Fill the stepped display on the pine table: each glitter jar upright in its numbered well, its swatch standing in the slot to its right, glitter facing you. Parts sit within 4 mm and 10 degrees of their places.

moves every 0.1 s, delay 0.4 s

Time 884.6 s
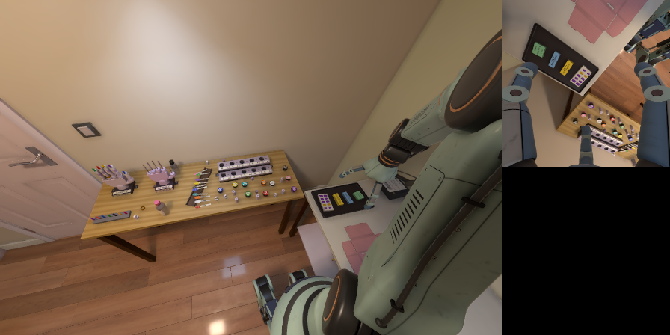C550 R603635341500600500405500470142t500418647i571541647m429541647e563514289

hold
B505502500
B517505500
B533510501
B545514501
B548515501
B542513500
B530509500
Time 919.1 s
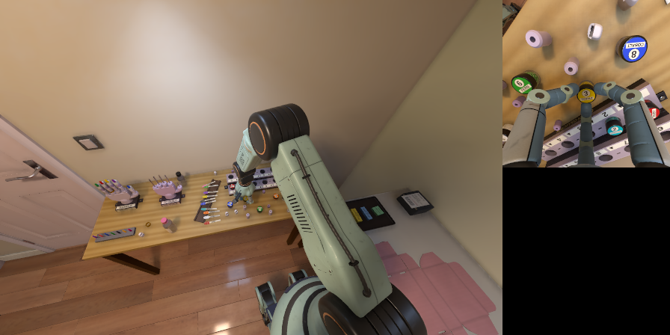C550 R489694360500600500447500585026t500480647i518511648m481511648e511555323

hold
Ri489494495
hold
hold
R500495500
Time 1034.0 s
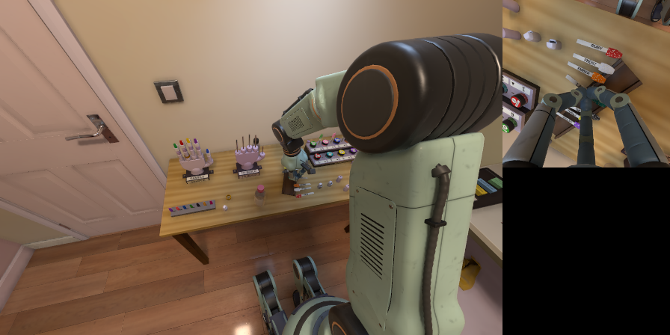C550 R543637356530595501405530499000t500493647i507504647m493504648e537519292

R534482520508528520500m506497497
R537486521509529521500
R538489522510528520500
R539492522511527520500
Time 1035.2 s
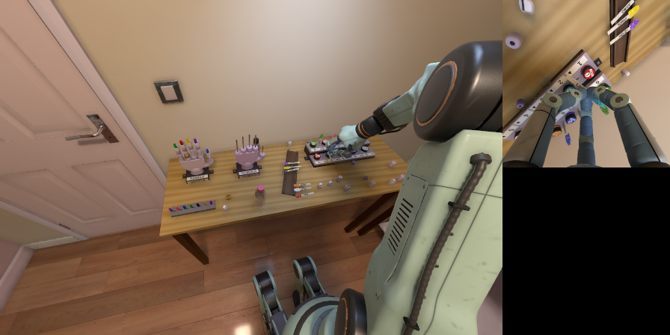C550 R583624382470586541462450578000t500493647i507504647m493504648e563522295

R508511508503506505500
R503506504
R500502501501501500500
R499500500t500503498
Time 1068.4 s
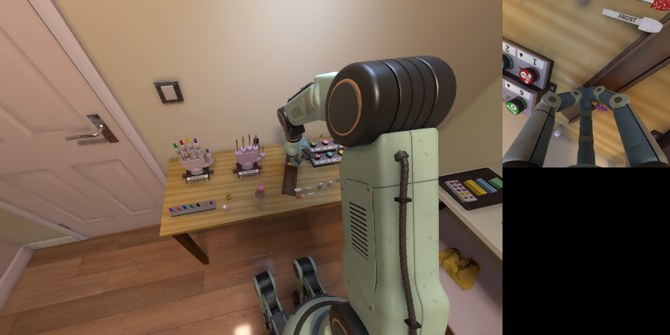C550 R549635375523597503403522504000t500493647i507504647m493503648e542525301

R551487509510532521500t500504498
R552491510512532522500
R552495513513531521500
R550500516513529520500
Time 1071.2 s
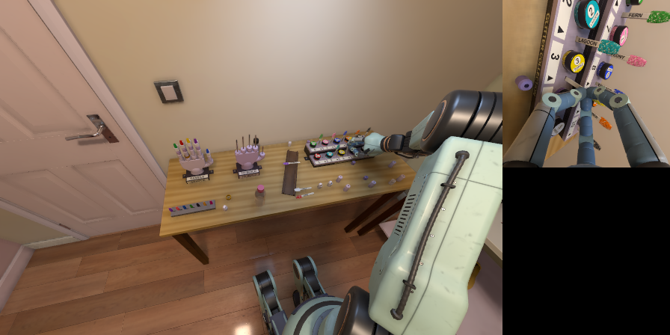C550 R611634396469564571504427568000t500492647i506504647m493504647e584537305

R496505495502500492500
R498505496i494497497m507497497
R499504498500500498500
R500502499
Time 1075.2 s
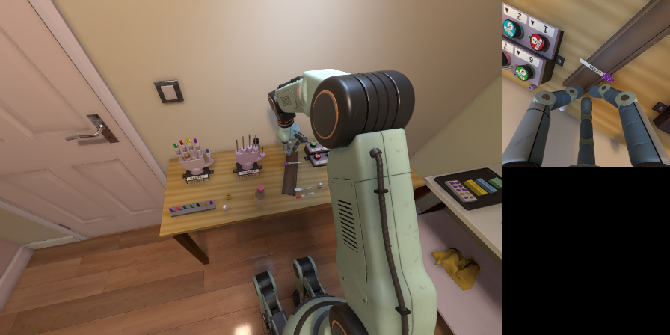C550 R538632387530595503405530490011t500487646i512507646m489507647e535534308

R501502498
R503505494
R505510490
R507515485
R506518486
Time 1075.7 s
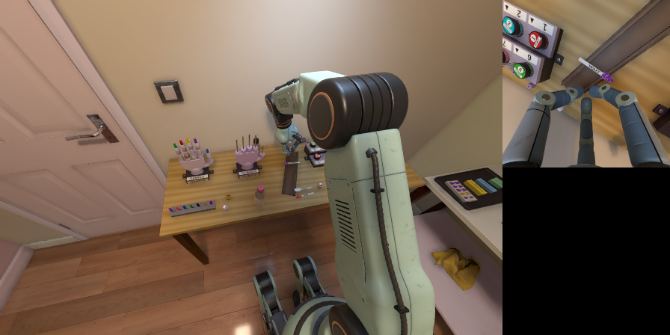C550 R538633387531595503405531490011t500487646i512507646m489507647e534534308

R504518491
R502515496500501500500
R501510498
R500506500
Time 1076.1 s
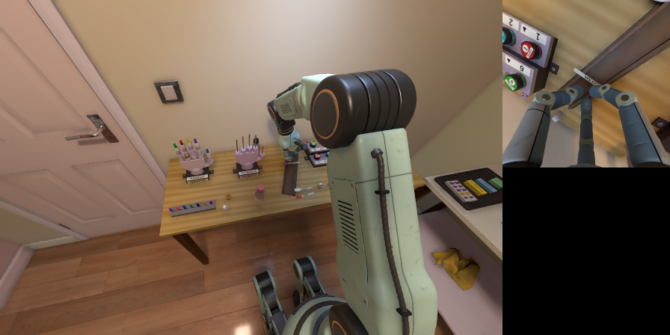C550 R541639381531595504405531490011t500487646i512507646m489507647e535532307

R500503500
hold
hold
Rt500505500i496497500m504497500
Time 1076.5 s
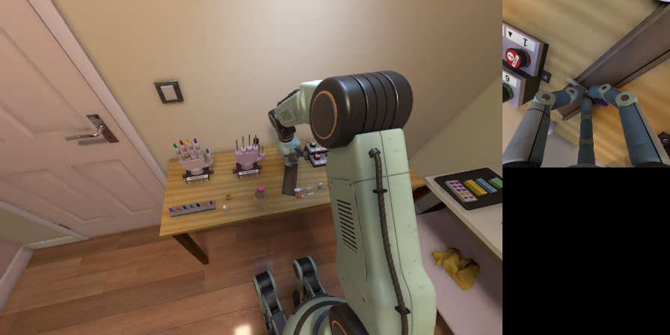C550 R541643380531595503405531491011t500487646i512507646m489507647e535534308

hold
Rt500505500i496497500m504497500
Rt500505500i495497500m505497500
Rt500505500m505497500
Rt500503499i496498498m504498498
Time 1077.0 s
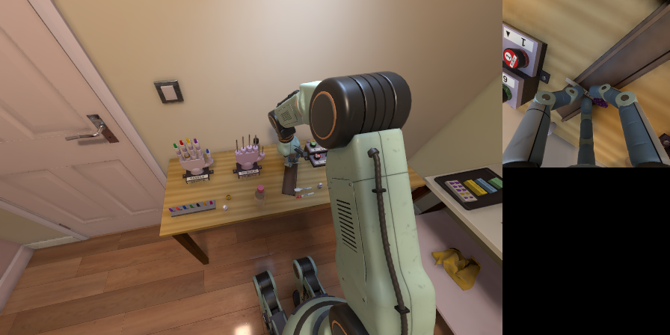C550 R541644380531595503405531491007t500489647i510506647m490506647e535534308

Rt500505497i493496496m507496496
R500501500t500506497m507496496
hold
R500500500
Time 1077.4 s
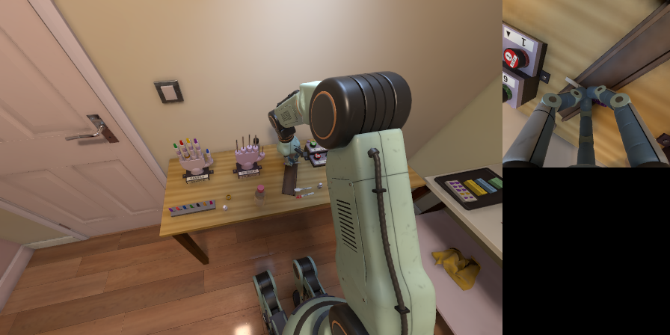C550 R541643380531595503405531491000t500493647i507504647m493504648e535534308

R500497500
R500491499
R502480496501503502500
R506472493502506505500
R515467491503512509500
R525467491503518512500t500505498
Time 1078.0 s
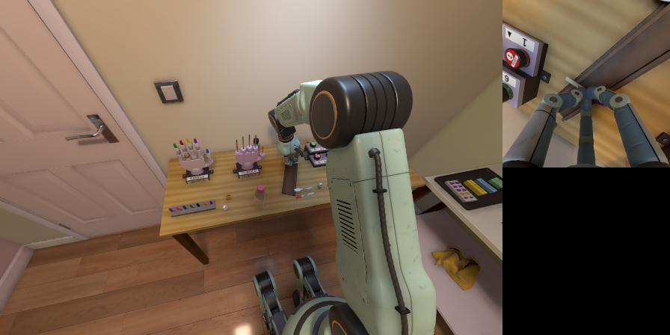C550 R541642380531595503405531491000t500493647i507504647m493504648e535533307

R535473494504523514500
R541480498504525515500m506497497
R546486503504526515500t500504497
R548490505505525514500i494497497
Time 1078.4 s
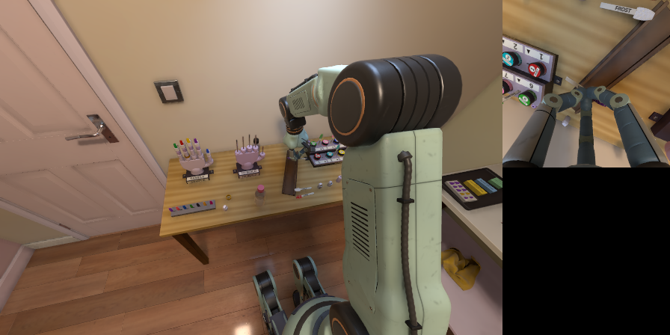C550 R547629377519598503402519509000t500493647i507504647m493504648e541524299

R548494507506524514500
R549497508506524515500
R548500509506524515500
R548501510507523514500
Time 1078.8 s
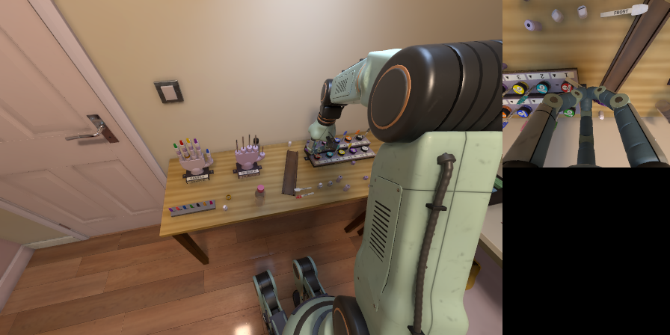C550 R566622378499600506411496546000t500493647i507504647m493504648e551522297

R546502511508522514500
R547504512509521514500
R547506512509520514500
R546507513510520514500
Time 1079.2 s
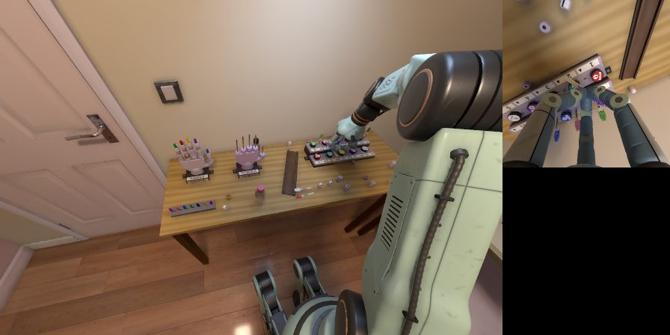C550 R586621382481596519436473572000t500493647i507504647m493504648e563525299

R544508515511519514500
R541510516511517513500
R537513517510515511500
R531515517509512509500
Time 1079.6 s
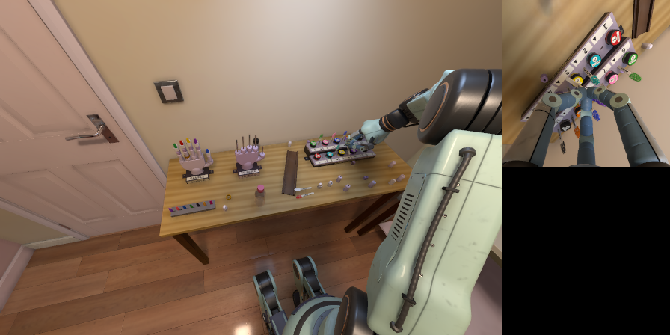C550 R606623389469587539469452582000t500493647i507504647m493504648e577532302

R521513514506508506500
R512510509504504503500
R505505504
hold
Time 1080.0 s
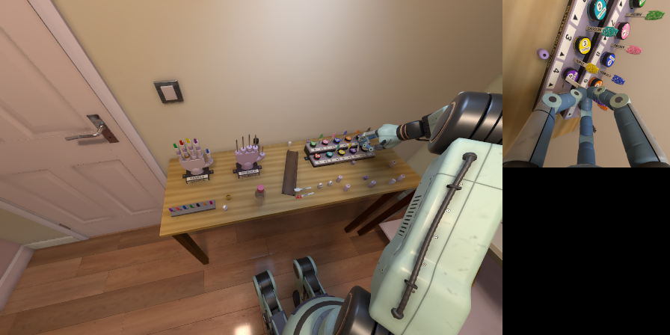C550 R622628396466574557497438578000t500493647i507504647m493504648e589541305

hold
hold
R500504501500501500500
R501508502500501501500
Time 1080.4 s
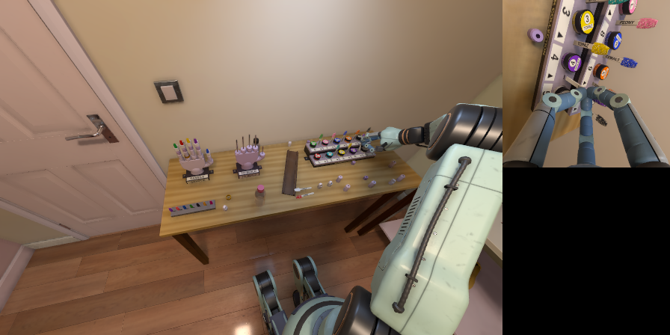C550 R626630399466571561502435576000t500493647i507504647m493504648e592545306

R501508503
R501505503
R501503502
R501502502
R500502502
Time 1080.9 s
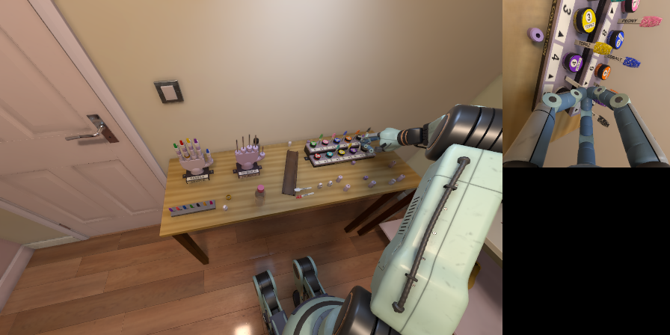C550 R626632399466571562503435576000t500493647i507504647m493504648e593547307

R500502502501501500500
R500502499507502499500
R500502495512503499500
R499501492513503496500
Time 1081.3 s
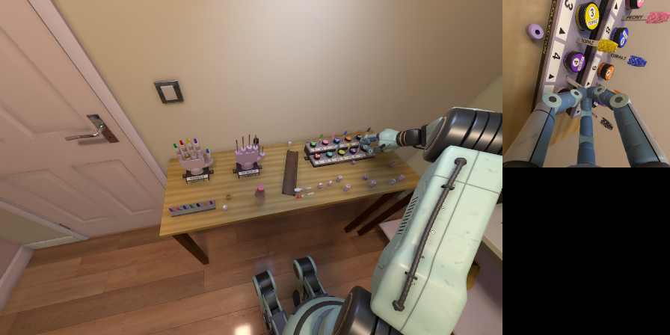C550 R626634401466571562503435576000t500493647i507504647m493504648e593548308

R498501490512502493500t500504498
R497501490508501491500
R496503490504500489500
R496504493502500490500
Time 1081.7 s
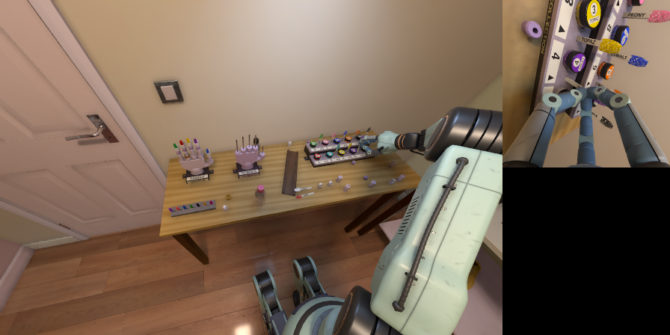C550 R626634400469564571504427568000t500493647i507504647m493504648e592545306

R497505495501500492500
R498505496501500495500
R499504497
hold
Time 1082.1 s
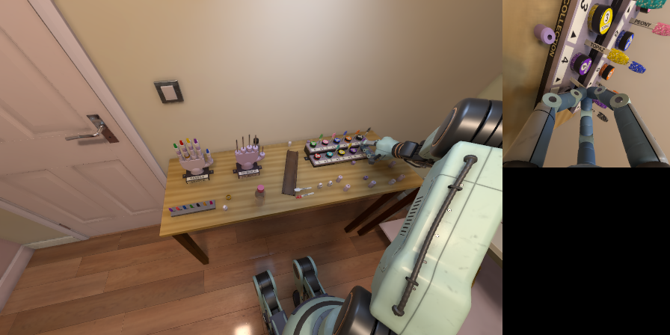C550 R625635396479559578494420559000t500493647i507504647m493504648e589540304

R500501500
hold
hold
Rm506498497
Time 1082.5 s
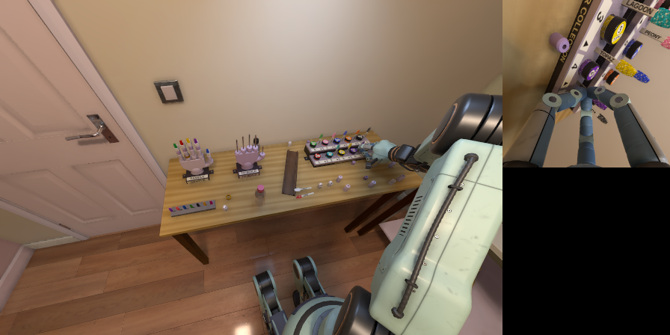C550 R625637394482559579489419558000t500493647i507504647m493504648e588539304

Rt500501499i497498498m503499498
Rt500495500i502501499m497502499
Rt500492500i505503499m494504499
Rt500493500i505503500m494504500
hold
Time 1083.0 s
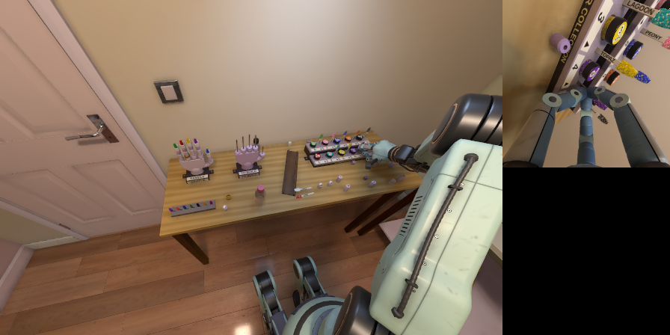C550 R625637394482559579489420558000t500493647i507504647m493504648e588540304

hold
hold
R500499500
R500497497
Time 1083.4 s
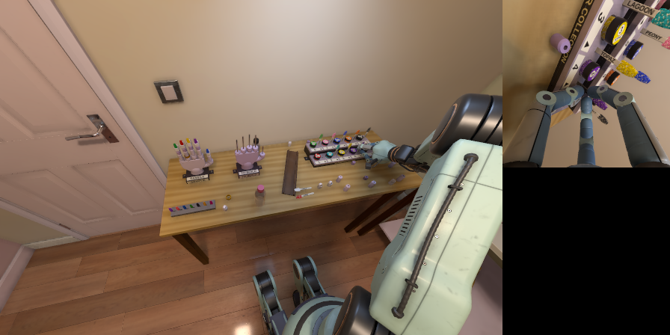C550 R625637394482559578489420558012t500485647i511506647m488507647e588540304

R500494493t500501500m501499500
R497488488499499499500
R492483483497497498500i499499499m502498499
R482481481495492496500t500501500i499500500m501499499
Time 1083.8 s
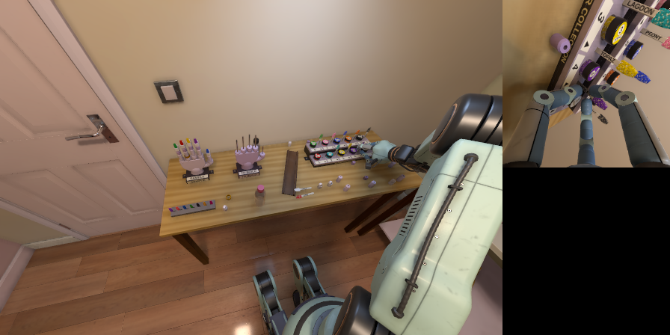C550 R625637394482559578489420558014t500485647i512507647m487508647e588539304

R472483482492488494500
R464487483489485492500
R460490484488482490500
R458492484488480489500
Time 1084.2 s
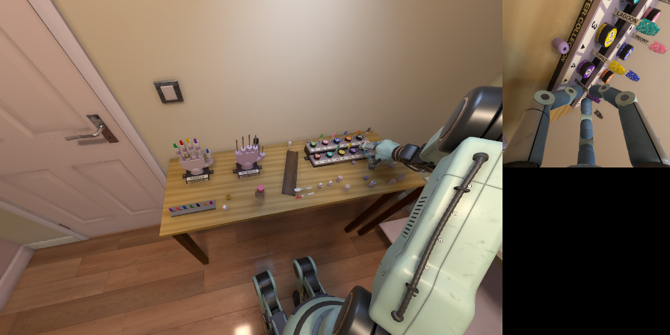C550 R622631388481562576486421560012t500486647i512507647m488507647e584532299

R459495484488480488500
R459496484488479488500i501500500
R458497484488479487500
R458499484489479487500
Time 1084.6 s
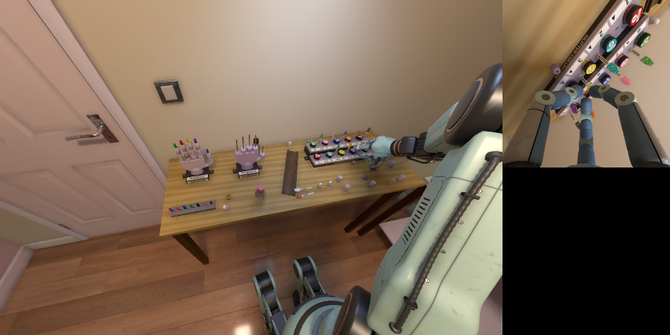C550 R606626380474575561461434565011t500486647i511507647m488507646e573523294

R457500484489477486500
R457501484490476486500
R458501484491477486500
R458502483492476486500
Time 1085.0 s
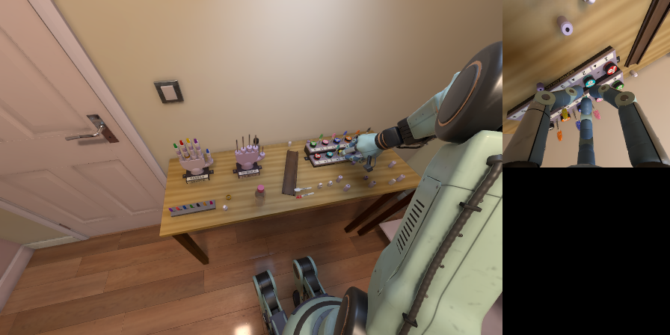C550 R589625372475589539431455557011t500486647i512507647m488507646e561518290

R458504483492475486500
R458507483493473486500
R459509483494473486500
R461511484494475487500
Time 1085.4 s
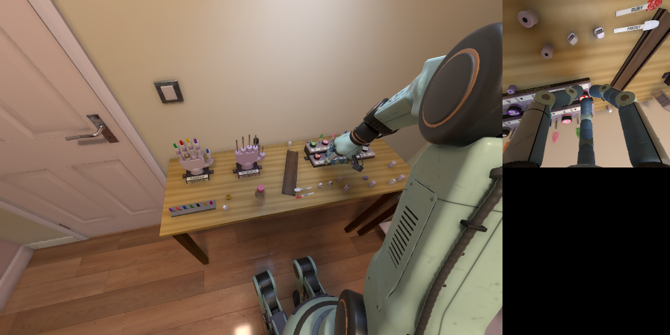C550 R572625365483596521410476537011t500486647i512507647m488507646e554515287

R466513487494478490500
R476513491496485494500
R486510495497492497500
R494505498498497499500
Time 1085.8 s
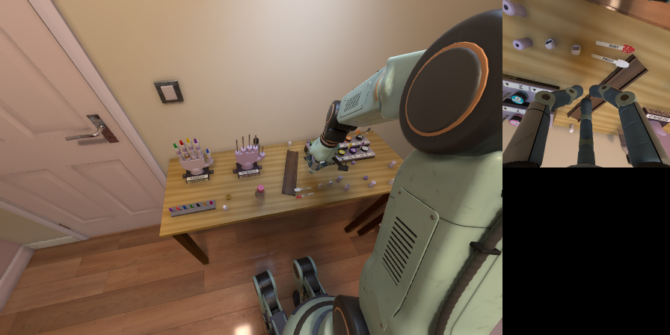C550 R553629356502600507400502496011t500486647i512507647m488507646e544513283

hold
hold
hold
R503504496501500500500
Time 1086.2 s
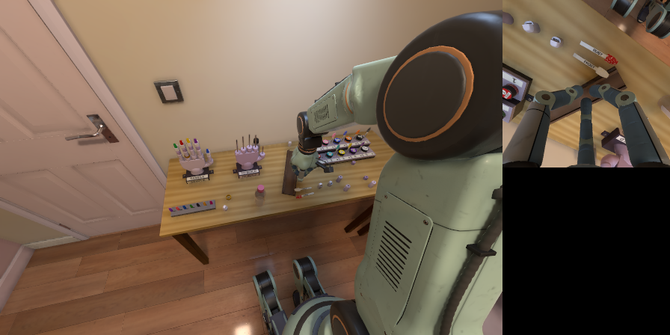C550 R544633352510600502403510476011t500486647i512507647m488507646e542514285

R506508492501500499500
R510513488501500498500
R512517486502501497500
R509518488
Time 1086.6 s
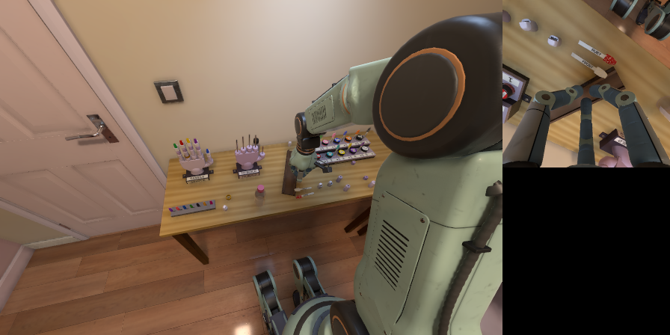C550 R544634352510600503403510476011t500486647i512507647m488507646e542514285

R505517493
R502513498500500499500
R501508500
R500504500
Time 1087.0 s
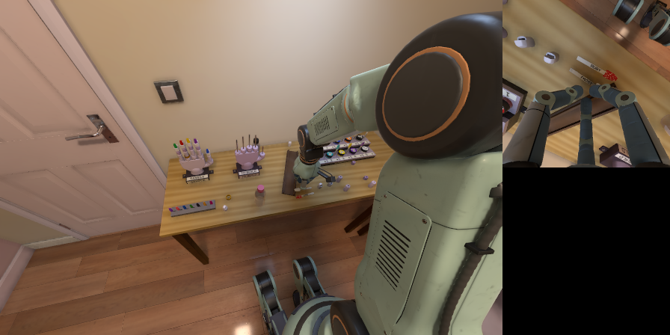C550 R549641347513599505404513477011t500486647i512507647m488507646e542514285

hold
hold
Rt500505500i495497500m504498500
hold
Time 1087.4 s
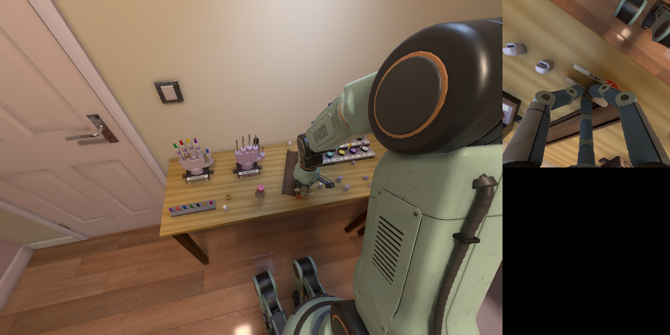C550 R549645346513599505404514477011t500486647i512507647m488507646e542516287

Rt500505500i495497500m504498500
Rt500505500i495497499m504498500
Rt500505500i496497499m504498500
Rt500503500i498499499m503498500
Rt500505497i493496496m506497497
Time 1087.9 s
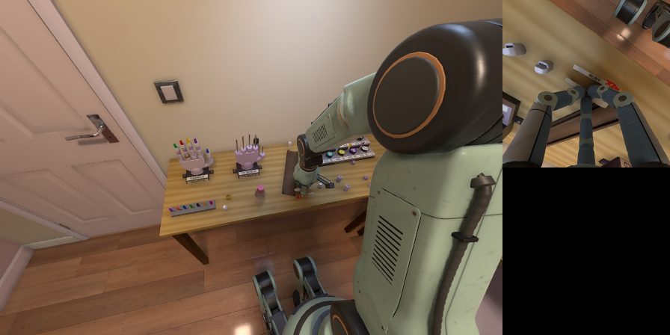C550 R549645346513599505404514477005t500490647i509505647m491505647e542516287

Rt500505497i492496496m506496496
Rt500505497
hold
Rm506497497
